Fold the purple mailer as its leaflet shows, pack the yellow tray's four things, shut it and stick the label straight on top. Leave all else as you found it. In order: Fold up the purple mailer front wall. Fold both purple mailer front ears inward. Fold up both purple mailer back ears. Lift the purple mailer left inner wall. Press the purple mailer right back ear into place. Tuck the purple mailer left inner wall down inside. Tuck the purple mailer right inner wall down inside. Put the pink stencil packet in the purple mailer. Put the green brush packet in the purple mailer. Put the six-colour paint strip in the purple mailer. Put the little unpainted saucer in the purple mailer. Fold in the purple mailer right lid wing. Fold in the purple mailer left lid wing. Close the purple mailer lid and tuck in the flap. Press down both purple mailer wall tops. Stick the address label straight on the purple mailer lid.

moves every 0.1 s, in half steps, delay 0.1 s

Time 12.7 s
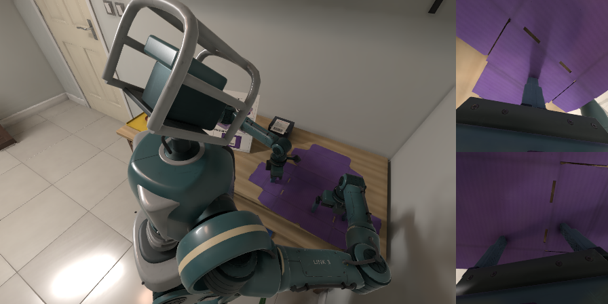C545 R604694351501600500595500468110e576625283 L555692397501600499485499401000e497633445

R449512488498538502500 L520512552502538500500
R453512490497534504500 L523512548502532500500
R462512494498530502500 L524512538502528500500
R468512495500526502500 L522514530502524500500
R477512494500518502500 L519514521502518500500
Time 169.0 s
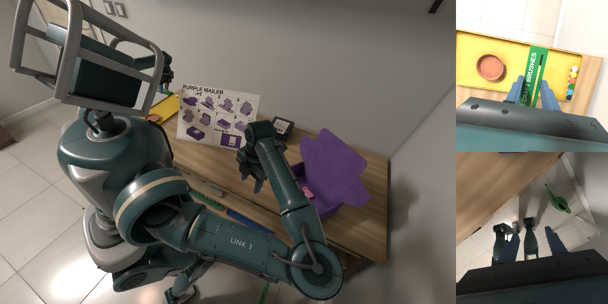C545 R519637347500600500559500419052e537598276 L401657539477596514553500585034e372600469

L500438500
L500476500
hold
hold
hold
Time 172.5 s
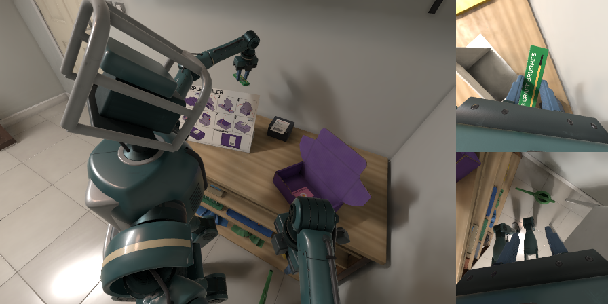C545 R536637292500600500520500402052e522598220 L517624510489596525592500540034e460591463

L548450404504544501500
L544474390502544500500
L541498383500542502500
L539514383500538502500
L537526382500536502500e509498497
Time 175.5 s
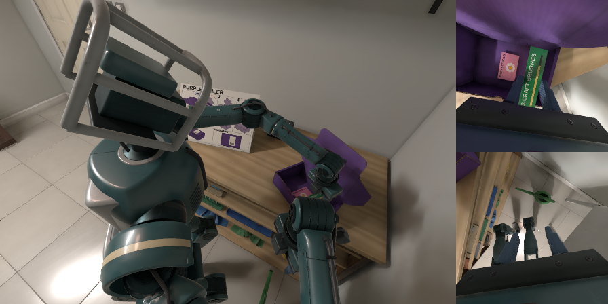C545 R536637292500600500520500402052e522598220 L591665358525596512543500410034e522603400

hold
hold
L500498502
L499498504
hold
hold
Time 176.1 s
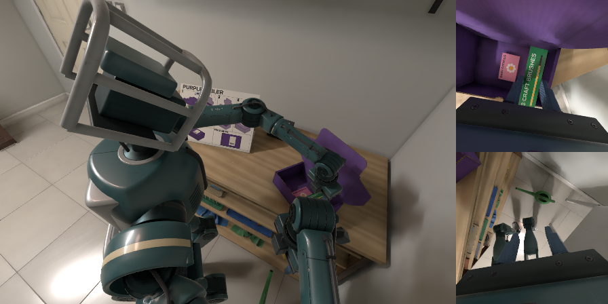C545 R536637292500600500520500402052e522598220 L591665359525596512543500410034e522603401

hold
L510520504500502500500
L519540507
L517556507
L508558503
L502560500
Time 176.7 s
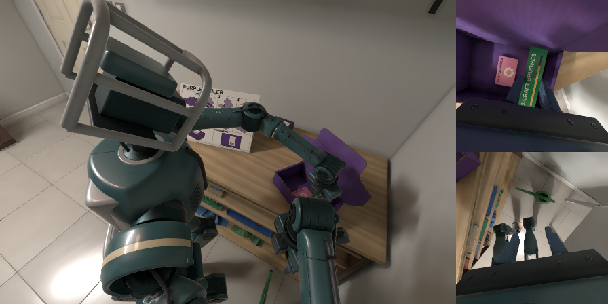C545 R536637292500600500520500402052e522598220 L593670360525596512543500410034e522607399

L500558498
L500558500
L500554500498502500500
L500540500e499516492
L500526498500500500510
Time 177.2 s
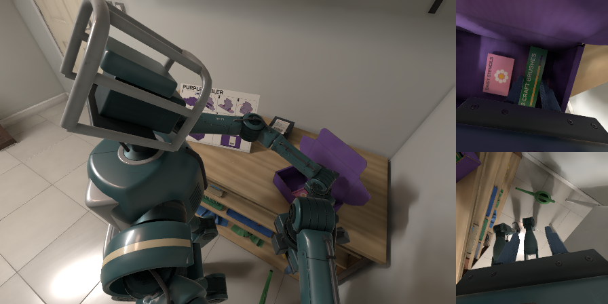C545 R536637292500600500520500402052e522598220 L594686360525596512543500410034e521616396

L500512498
hold
L500500502
hold
hold
hold
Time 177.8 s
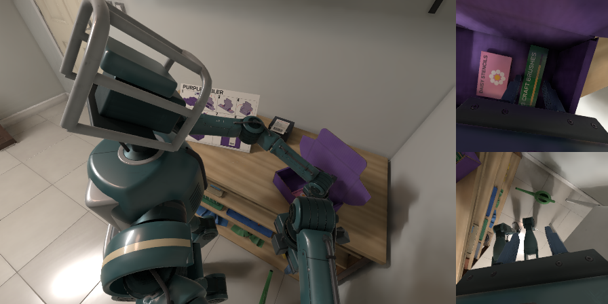C545 R536637292500600500520500402052e522598220 L594691360525596512542500409044e521617395

L500466502
L500430502
L500406500500498500500
L496402497500498500497
Re500500500 L492392497e499438516
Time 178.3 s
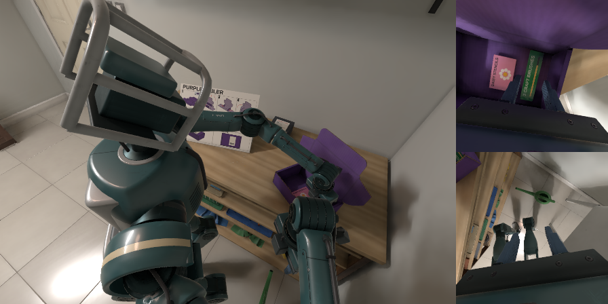C545 R536637292500600500520500402052e522598220 L594676360525596512543500410043e522611398

L490392496500500502497e498436512
L494430497
L498476498500500502497
L500500500500500500500
L500500500500500500497
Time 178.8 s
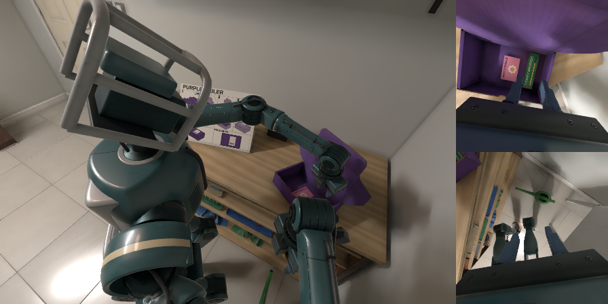C545 R536637292500600500520500402052e522598220 L592659359524596512543500410035e522600400

hold
L500502500500500500497
hold
L500502500500500500497
L500500500 B498502500
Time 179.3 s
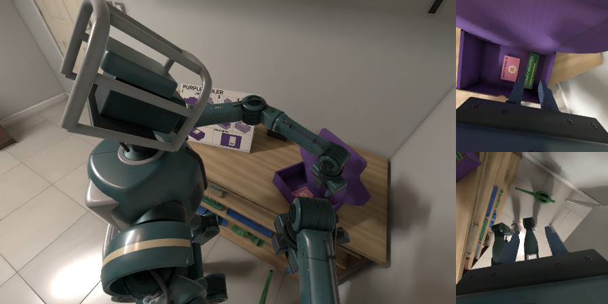C545 R536637292500600500520500402052e522598220 L592659359525596512543500410029e522600401

L500500500500500500497 B494506500
B488511500
L498498502500500500497 B483515500
B477520500
L500500500500500500497 B473525500
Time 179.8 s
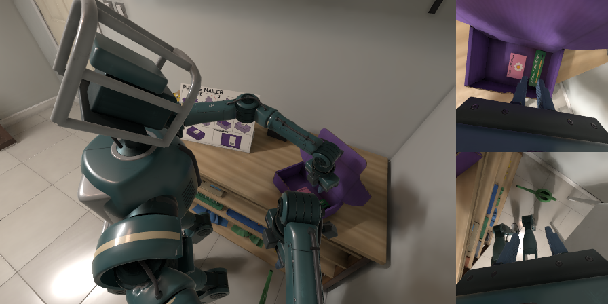C545 R531637295499600500520500402052e517598223 L587659362524596512543500410020e517600404

B468529499
L500500500500500500497 B465532499
B462534499
L498498500500500500497 B460536500
B458538500
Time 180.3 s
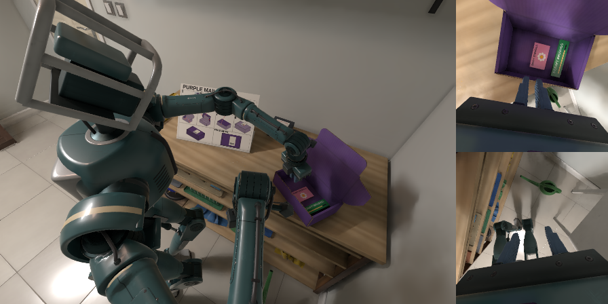C545 R509637307500600500520500402052e498598234 L565659375524596512543500410011e497600414

L500498502500500498497 B457539500
B458539499
L500500500500500500497 B459538499
B460536499
B462534500
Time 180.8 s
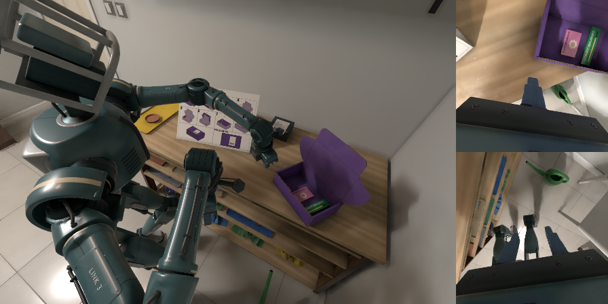C545 R483637323500600500520500402052e472598249 L540659390525596512543500410000e472600430

B465532500
B469528499
B473524499
B478520500
B483516500
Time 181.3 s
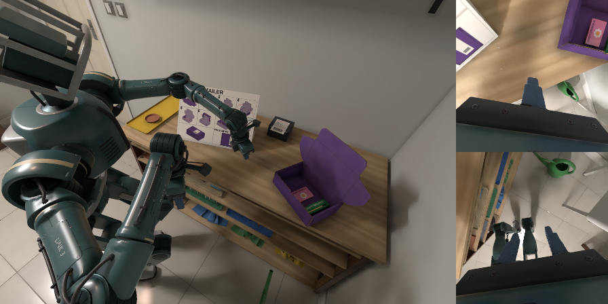C545 R465637333500600500519500402052e451598261 L521658400525596512542500409000e451600442

L502502500 B489511500
B494505500
hold
hold
hold
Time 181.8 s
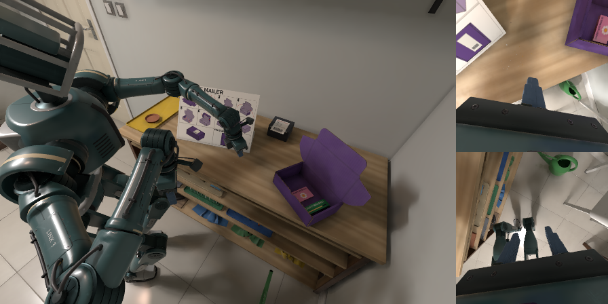C545 R459637337500600500519500402052e445598265 L515659404525596512542500409000e445600446

hold
hold
L488486547500492500500
L479474594500486500500
L474466621500482500500
L473466617500482500500e463474591
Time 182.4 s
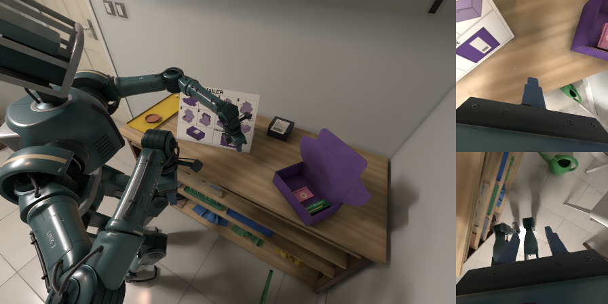C545 R459637336500600500519500402052e445598265 L513656413524596513547500412000e443598454

L471462615500480500500e460472583
L467458614500480502500e455474578
L464456612500478502500
L462450607500476500500
L461448603500472500500
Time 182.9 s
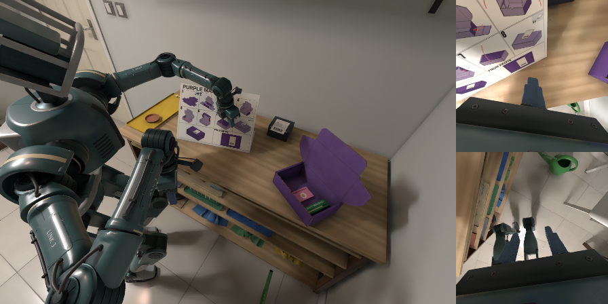C545 R459637337500600500519500402052e445598265 L505646443522596517562500421000e432592476

L457444600502470500500
L454440598502468500500e448474546
L448438595502466500500e447472542
L445438592502462498500e443474539
L441440592502458498500
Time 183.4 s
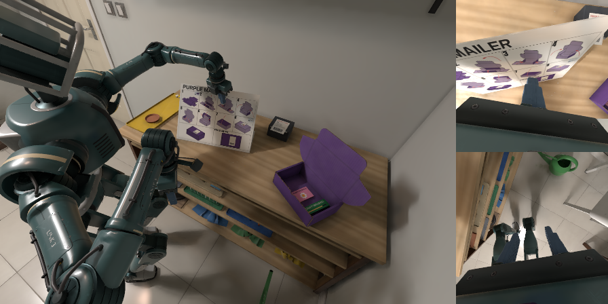C545 R459637337500600500519500402052e445598265 L493631469517596522581499441000e418586490

L436444593502454498500
L432454594502450498500
L430470596505444497500
L431488600505442495500e440504531
L435512601503442494500e443512529
